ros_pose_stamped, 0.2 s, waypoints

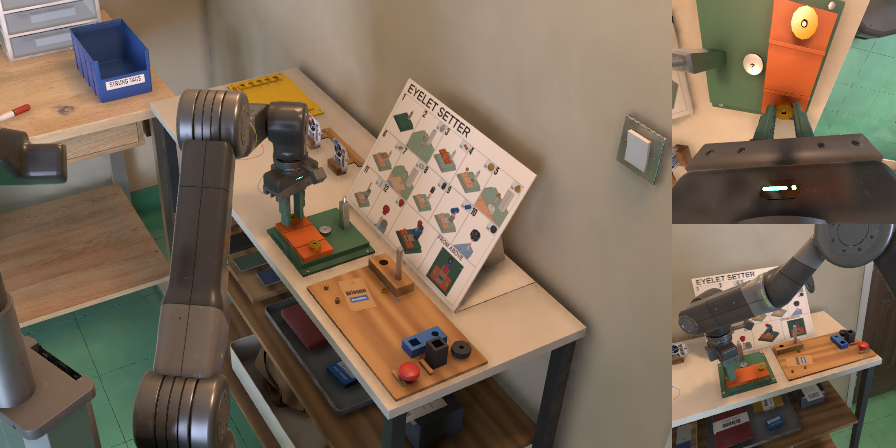R 635 288 48, 0 0 -100, -99 12 0, 24. Base. Camera -492 -709 1136, 63 50 -59, 62 -79 0
pose: {position: {x: 0.6349, y: 0.2881, z: 0.0479}, orientation: {x: -0.664, y: 0.748, z: -0.001, w: 0.002}}
gripper: {position: 0.0245}
base: {forward: 0.0000, left: 0.0000, turn_left: 0.000}

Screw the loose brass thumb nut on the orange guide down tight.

pose: {position: {x: 0.6343, y: 0.2877, z: 0.0478}, orientation: {x: -0.467, y: 0.884, z: 0.003, w: 0.001}}
gripper: {position: 0.0124}
base: {forward: -0.0001, left: -0.0001, turn_left: 0.000}
